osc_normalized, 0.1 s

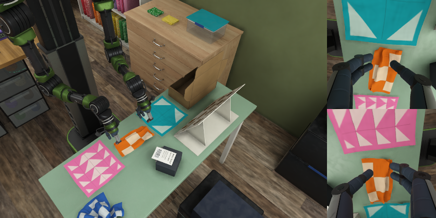R 518 -117 100, 0 0 -100, -100 3 0, 35, tips 0 -26 145, 12 26 146, -12 26 146. L 525 102 102, 0 0 -100, 100 0 0, 35, tips 0 27 145, 12 -26 146, -12 -25 146. Base. Camera 1191 -434 1204, -45 46 -77, 70 71 2

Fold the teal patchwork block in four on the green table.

[0.001, 0.065, -0.016, -0.003, -0.001, 0.011, 0.57, 0.000, 0.031, -0.008, 0.000, -0.023, -0.007, 0.000, -0.023, -0.007, -0.011, -0.036, -0.008, 0.000, 0.000, 0.000, 0.57, 0.000, -0.030, -0.012, 0.000, 0.024, -0.006, 0.000, 0.033, -0.006, 0.000, 0.000, 0.000]
